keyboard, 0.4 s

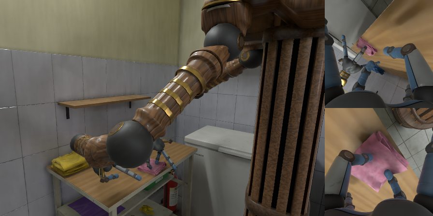R -40 561 1125, 0 100 0, -49 0 -87, 49, tips 0 -34 179, 146 0 158, 0 35 179, -146 0 157. L -206 483 895, 41 71 58, -41 71 -58, 40, tips 0 29 179, 145 0 159, 0 -30 179, -146 0 158. Base. Camera 592, 0 17 98, 100 -3 0

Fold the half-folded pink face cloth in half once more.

R> d10 s7 z4 L> x1
